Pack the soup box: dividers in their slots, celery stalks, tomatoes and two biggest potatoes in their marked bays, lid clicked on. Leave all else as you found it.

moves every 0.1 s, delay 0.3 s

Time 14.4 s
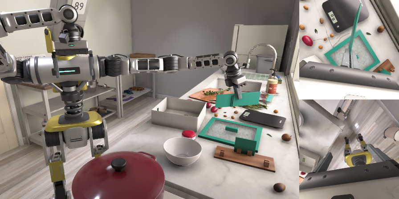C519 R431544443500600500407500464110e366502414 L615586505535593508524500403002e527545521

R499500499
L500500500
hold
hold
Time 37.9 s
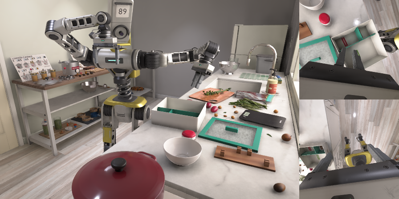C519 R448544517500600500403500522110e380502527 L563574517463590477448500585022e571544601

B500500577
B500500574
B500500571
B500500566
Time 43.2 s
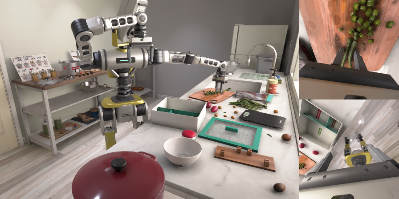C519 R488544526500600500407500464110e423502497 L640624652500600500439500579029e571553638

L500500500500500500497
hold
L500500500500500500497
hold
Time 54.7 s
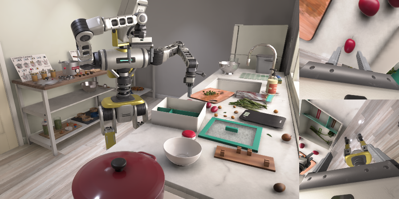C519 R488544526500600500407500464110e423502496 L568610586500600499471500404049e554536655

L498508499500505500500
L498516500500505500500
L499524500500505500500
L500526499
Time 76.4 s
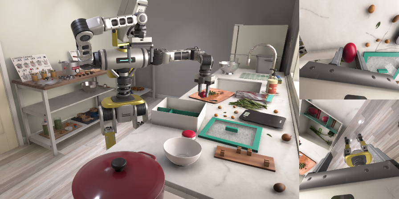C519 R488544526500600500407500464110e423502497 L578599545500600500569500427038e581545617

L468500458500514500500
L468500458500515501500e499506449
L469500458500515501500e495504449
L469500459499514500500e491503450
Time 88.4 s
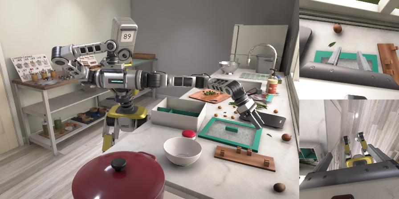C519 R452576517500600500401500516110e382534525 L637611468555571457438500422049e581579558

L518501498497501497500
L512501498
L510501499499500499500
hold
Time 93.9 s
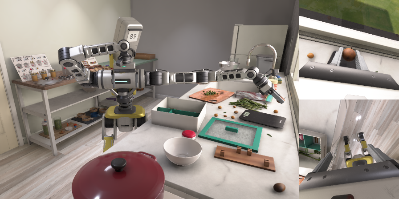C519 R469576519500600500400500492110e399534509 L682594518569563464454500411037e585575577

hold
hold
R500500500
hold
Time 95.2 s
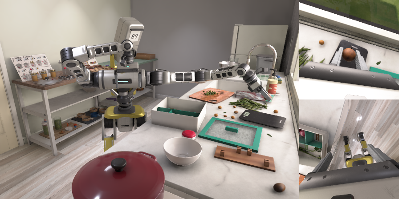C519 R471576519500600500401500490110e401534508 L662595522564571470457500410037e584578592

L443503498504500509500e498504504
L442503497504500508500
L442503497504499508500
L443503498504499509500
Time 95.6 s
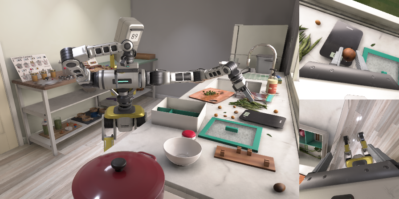C519 R471576519500600500401500490110e401534508 L637596521555579474457500410037e583580597

L442502498504500509500
L442502498504500509500
L442502497504500509500
L442503497504500509500
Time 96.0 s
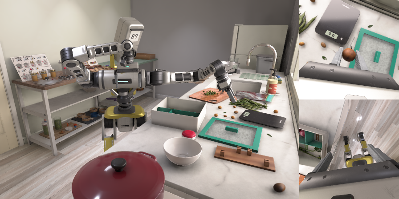C519 R471576519500600500401500490110e401534508 L612597520546586479458500409037e583580597

L442502497504500509500
L442502498504500509500
L442502498504500509500
L442502497504499509500
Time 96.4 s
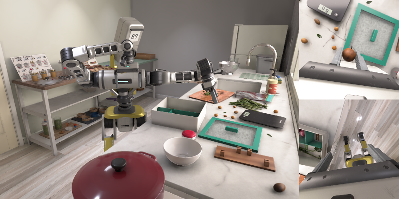C519 R471576519500600500401500489110e401534508 L587598519535592484459500409037e584578591

L441502497504499508500
L441502497504500508500e498488468
L441502498504500509500e496486466
L442501498504500509500e494485465
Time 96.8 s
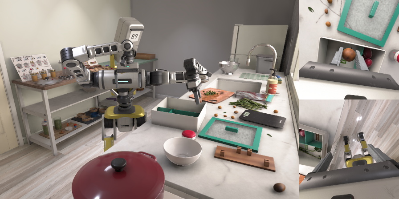C519 R471576519500600500401500490110e401534508 L563599518524596490460500409037e585574579

L441501497504500509500
L442501497503500509500
L445501498503500509500
L452501498503499508500
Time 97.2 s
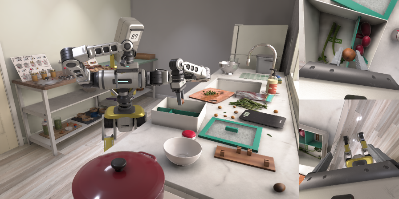C519 R471576519500600500401500489110e401535508 L538600516513599495460501409037e583568564

L465500498503499506500
L477500499502500504500
L485500499
L488500499500500502500
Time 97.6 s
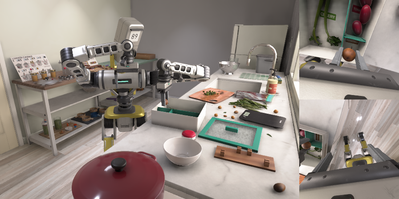C519 R471576519500600500401500490110e401534508 L518600516503600499460500408037e577564550

L493500500
L498500500
hold
hold
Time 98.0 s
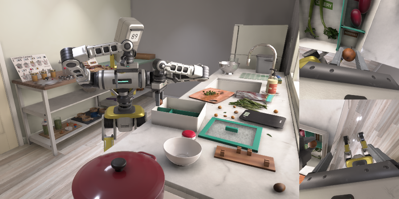C519 R471576519500600500401500489110e401534508 L513600515500600500461500408037e575563546

L500507500
L500516500
L500525500
L500531500
L500533500e503510502
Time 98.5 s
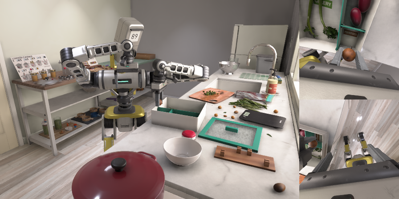C519 R471576519500600500401500490110e401535508 L513602515500600500460500408037e576565547

L500533501e502509502
L500528500
L500521500
L500513500
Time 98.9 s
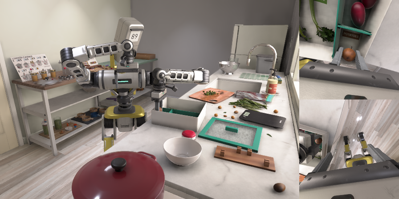C519 R471576519500600500401500489110e401534508 L513616515500600500460500408037e577570547

L500507500
hold
hold
hold
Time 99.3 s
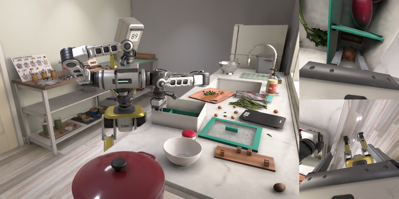C519 R471576519500600500401500489110e401534508 L513624515500600500460500408037e577572547

L500500500500500500507
hold
hold
hold
hold
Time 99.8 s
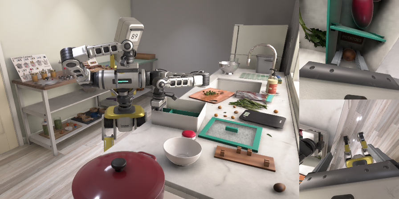C519 R471576519500600500401500490110e401534508 L513624515500600500460500408044e577573547

hold
hold
hold
hold
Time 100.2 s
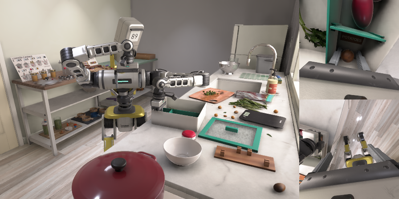C519 R471576519500600500401500490110e401534508 L513624515500600500460500408044e577573547

hold
L500491500
L500480500
L500466500
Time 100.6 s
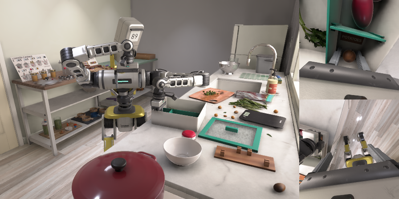C519 R471576519500600500401500490110e401534508 L513624515500600500460500408044e577573547

L500456500
L499455500
L500460500
L500471500
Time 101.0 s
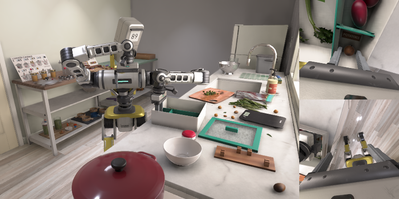C519 R471576519500600500401500490110e401534508 L513611515500600500460500408044e577568547

L498479499
L499491500
hold
hold
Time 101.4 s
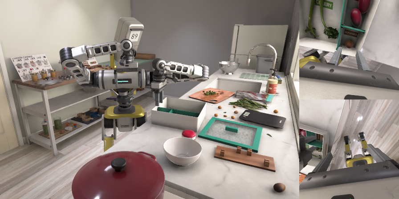C519 R471576519501600500401501490110e400534508 L513598515500600500460500408044e575563546

hold
B500500497
B500500488
B500500474
L499499499 B500500461
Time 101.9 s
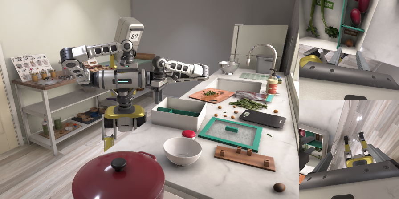C519 R471576519500600500401500490110e400534508 L513597515500600500460500408044e575562546

R499500500 B500500450
L499500500500501500500 B500500441
L499500500 B500500433
B500500428
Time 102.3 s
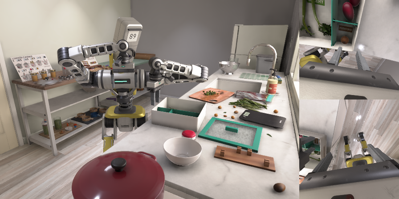C519 R463576517500600500400500501110e392534514 L504597509500600500450500413044e570562533

B500500426
B500500426
R500500500 B500500428
B500500433
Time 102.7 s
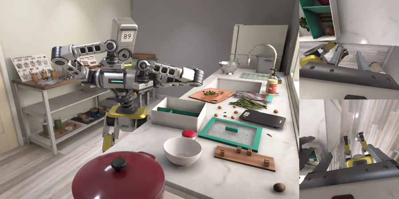C519 R448576517500600500402500522110e378534529 L487597500499600500432499427044e556563509

B500500441
B500500451
B500500462
B500500474
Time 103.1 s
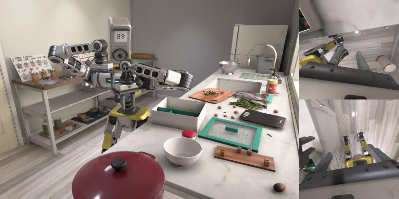C519 R434576520500600500409500541110e368534546 L468597495499600500419500442044e538562490

L501500500 B500500488
R501500500 L501500500500499499500 B505500497
B516500501
B530500500
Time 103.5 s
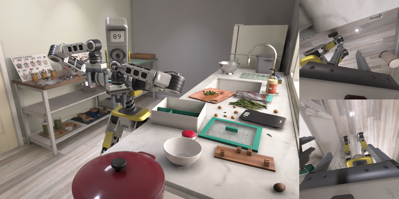C519 R428576522500600500413500549110e365534553 L460597495500600500414500449044e529562483

L499501498 B543500499
B552500499
B558500499
R500500499 L500500499500500500500 B560500499
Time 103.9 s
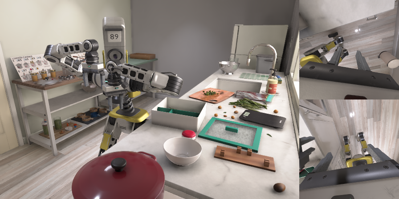C519 R423576512500600500413500549110e359534543 L455597485500600500414500448044e523562473

B558500499
L500500500 B553500499
B544500499
B532500500
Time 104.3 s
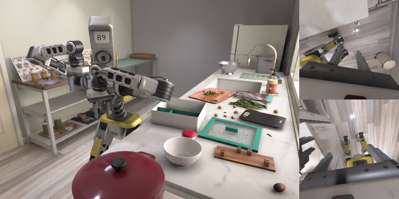C519 R410576489500600500413500549110e347534521 L442597462500600500414500449044e511563451

B518500500
B506500503
B499500515
B498500533
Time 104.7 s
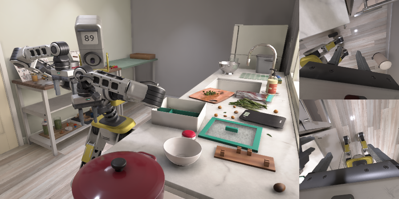C519 R402576476500600500413500549110e339534508 L434597448500600500414500449044e503563437

L501500500 B500500548
R501500499 B501500555
B501500551
B500500539
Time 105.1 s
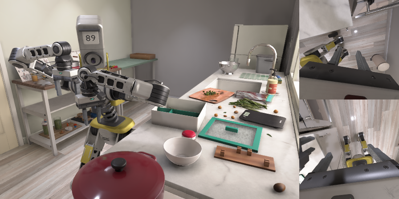C519 R409576474500600500409500542110e342534500 L443597450500600500419500441044e512563445

B500500520
hold
R499501500
hold
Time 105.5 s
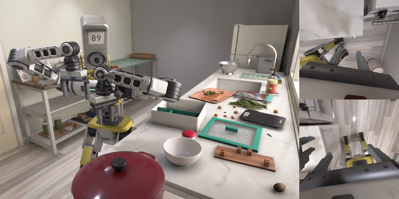C519 R417576472500600500405500530110e348534490 L454597452499600500427500432044e523563455

L500500500
R500500500
hold
hold
L509501497499500499506
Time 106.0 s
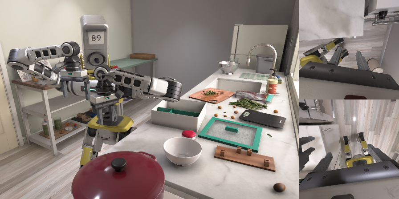C519 R416576472500600500405500531110e348534490 L453597452500600500426500432044e523563455

L519501492498500498500
L533502487496501496500
L544503482494501495500
L550503480494501495500
L551503480494501494500
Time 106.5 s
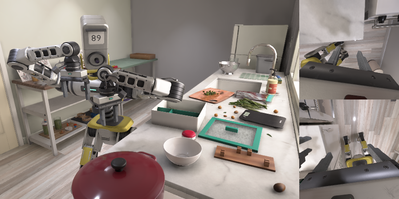C519 R416576472500600500405500531110e348534490 L461598449503600497426500433050e528565459

L551503480494501494500
L551502479493501494500
L551502479493501494500
L550503479493501494500
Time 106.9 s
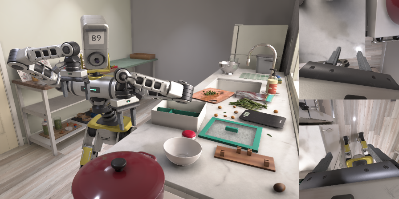C519 R416576472500600500405500531110e348534490 L483599440510599488425500434050e540571472

L550503479493501494500
L551502479494502494500
L551502479494502495500
L551502479493501495500
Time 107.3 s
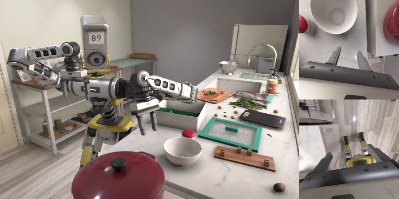C519 R416576472500600500405500531110e348534490 L506600432518596478424500435050e547576486

Re500500500 L551502479492501494500e505509520
L550502478493501494500
L550502478493501495500
L550502479493501495500
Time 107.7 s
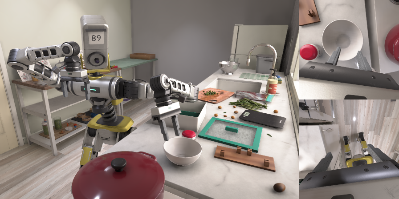C519 R416576472500600500405500531110e348534490 L529601423525592469422500437050e550579496

L550502479492501495500
L550502478492501495500
L550502478493501494500
L550502478493502494500e499503498
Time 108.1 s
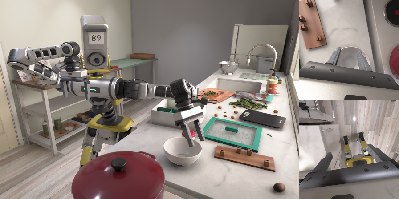C519 R416576472500600500405500531110e348534490 L551602415532586460421500438050e551580502

L549501477492502495500
L549501477492501495500
L549502478493501495500
L549503477493501495500
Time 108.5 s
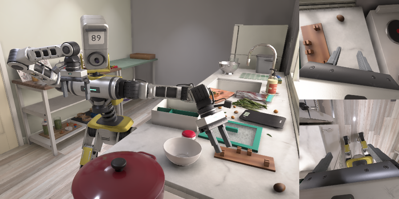C519 R416576472500600500405500531110e348534490 L573603406537579451420500440050e551581502

L545508474493501496500
L540513473494501497500
L529515476496501498500
L517514481
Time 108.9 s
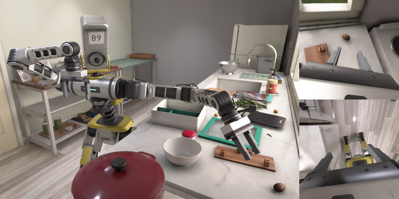C519 R416576472500600500405500531110e348534490 L594606397542571444419500441050e550579496

L508509487
L503504493
hold
L499500498
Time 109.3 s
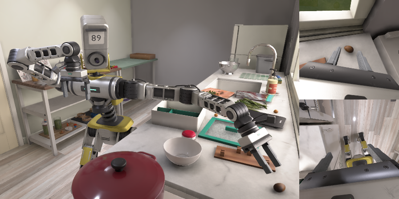C519 R416576472500600500405500531110e348534490 L604611389542569441419500442050e547577486

hold
hold
L500500500
hold
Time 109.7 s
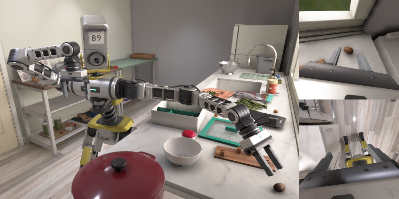C519 R416576472500600500405500531110e348534490 L604612389542569441419500442050e547577485

L501505497
L503512493
L505520488
L508526486
L508523488
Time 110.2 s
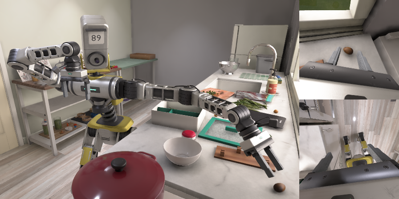C519 R416576472500600500405500531110e348534490 L605614387542569441419500442050e546577483

L506515493500500499500
L503507497
hold
L501500500
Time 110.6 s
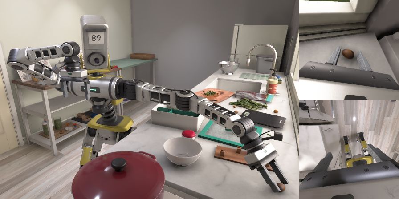C519 R416576472500600500405500531110e348534490 L608623382543568441419500442050e540580472

hold
L500501500500500500497
hold
L500500500500500500497
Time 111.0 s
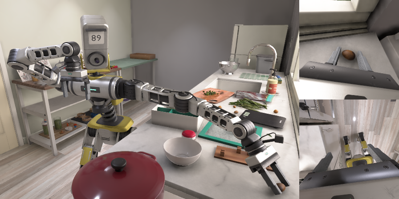C519 R416576472500600500405500531110e348534490 L608624382543568441419500442050e539580471

hold
L500500500500500500497
hold
L500500500500500500497
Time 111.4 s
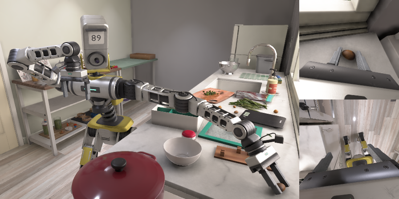C519 R416576472500600500405500531110e348534490 L608624382543568441419500442044e539580471

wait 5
L498494502
L496485505
L494473509
L492464511
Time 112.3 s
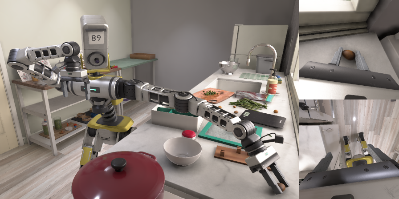C519 R416576472500600500405500531110e348534490 L608624382543568441419500442040e540579472

L492457511
L494455507
L498461500
L501470492
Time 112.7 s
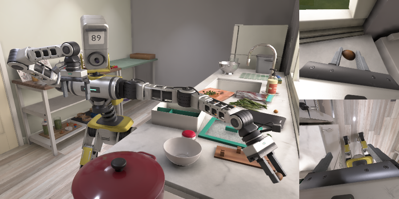C519 R416576472500600500405500531110e348534490 L605611386543568441419500442040e546577482

L503482490
L503491491
L503497495
hold
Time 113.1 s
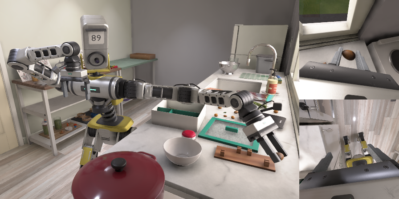C519 R416576472500600500405500531110e348534490 L604595385543568440419500442040e543573476

hold
hold
B497500500
B487500500
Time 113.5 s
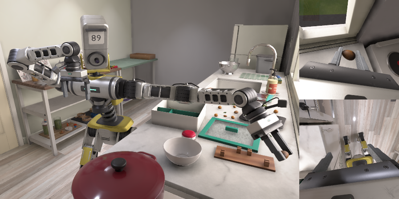C519 R416576472500600500405500531110e348534490 L605594384543568441419500442040e541572474

B473500500
B459500500
B449500500
B443500500
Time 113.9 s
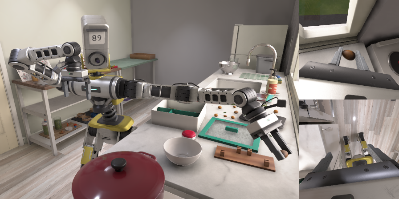C519 R418576477500600500405500531110e349534496 L607594388543568441419500442040e543572479

B440500500
B440500500
B445500500
B453500500
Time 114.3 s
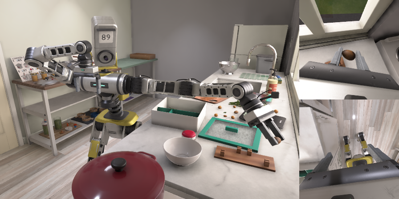C519 R426576501500600500405500531110e357534518 L614594412543568441419500442040e550572502

B465500500
B478500500
B491500500
hold
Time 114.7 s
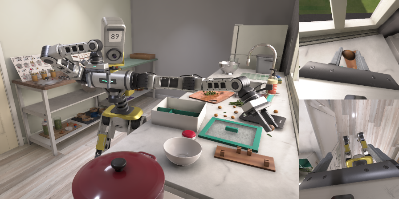C519 R432576521500600500405500531110e363534539 L621594432543568440419500442040e557572522

hold
hold
hold
hold
